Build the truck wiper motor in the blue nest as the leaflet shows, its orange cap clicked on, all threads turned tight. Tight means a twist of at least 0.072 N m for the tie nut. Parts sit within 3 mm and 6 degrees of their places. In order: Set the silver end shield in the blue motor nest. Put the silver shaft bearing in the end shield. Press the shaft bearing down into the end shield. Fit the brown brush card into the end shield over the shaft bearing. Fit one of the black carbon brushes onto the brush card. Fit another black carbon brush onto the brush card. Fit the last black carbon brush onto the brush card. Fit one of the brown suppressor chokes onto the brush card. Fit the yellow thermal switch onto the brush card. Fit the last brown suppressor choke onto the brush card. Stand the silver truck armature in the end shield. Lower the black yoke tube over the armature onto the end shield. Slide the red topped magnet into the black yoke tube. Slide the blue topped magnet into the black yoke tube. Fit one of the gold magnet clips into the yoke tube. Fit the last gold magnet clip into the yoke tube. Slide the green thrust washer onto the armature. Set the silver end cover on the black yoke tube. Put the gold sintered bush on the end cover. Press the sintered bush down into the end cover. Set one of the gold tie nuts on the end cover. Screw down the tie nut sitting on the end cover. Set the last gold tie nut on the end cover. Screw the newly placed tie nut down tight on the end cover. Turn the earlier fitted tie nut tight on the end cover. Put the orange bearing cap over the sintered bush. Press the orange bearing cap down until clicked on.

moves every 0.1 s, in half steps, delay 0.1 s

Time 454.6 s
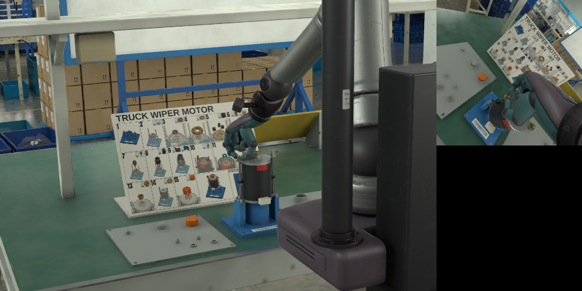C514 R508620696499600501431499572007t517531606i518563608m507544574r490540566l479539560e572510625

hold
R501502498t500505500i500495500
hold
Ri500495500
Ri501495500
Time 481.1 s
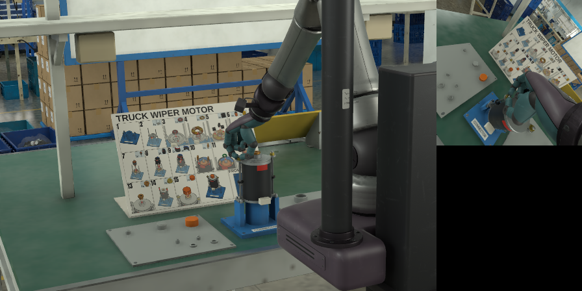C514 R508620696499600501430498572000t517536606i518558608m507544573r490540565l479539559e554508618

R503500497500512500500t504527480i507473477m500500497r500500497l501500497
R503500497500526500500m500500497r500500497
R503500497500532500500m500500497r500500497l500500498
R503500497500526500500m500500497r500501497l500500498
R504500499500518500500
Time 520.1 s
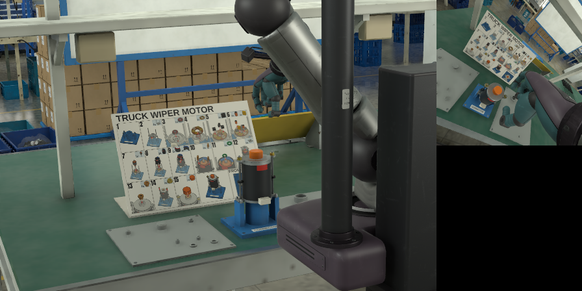C514 R525588684499600502463498593028t516517607i516577608m507543574r490540566l479539559e517518576

R526466433e481528439
R518476452
R513486472
hold
hold
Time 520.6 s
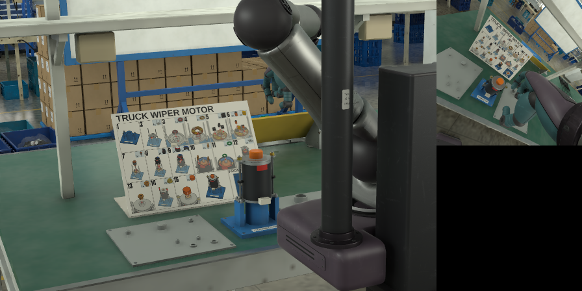C514 R530581670499600502463498593028t516517607i516577608m507543574r490540566l479539559e516522562

hold
hold
hold
hold
R502500501
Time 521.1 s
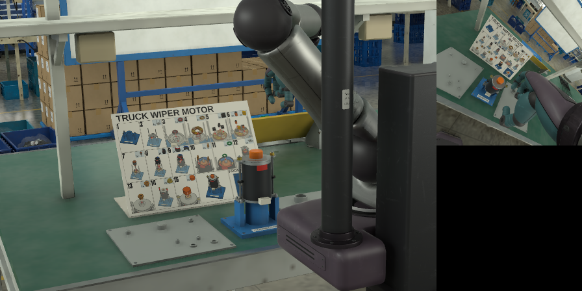C514 R531581670499600502463498593028t516517607i516577608m507543574r490540566l479539559e516522562

hold
hold
hold
hold
hold
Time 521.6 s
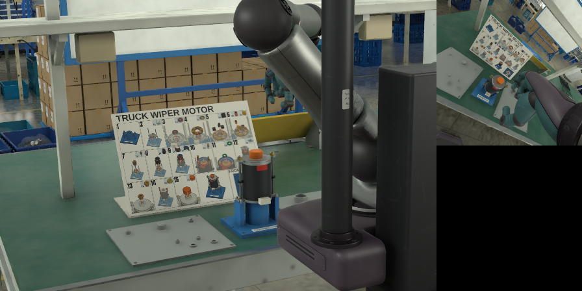C514 R531581670499600502463498593028t516517607i516577608m507543574r490540566l479539559e516522562

done
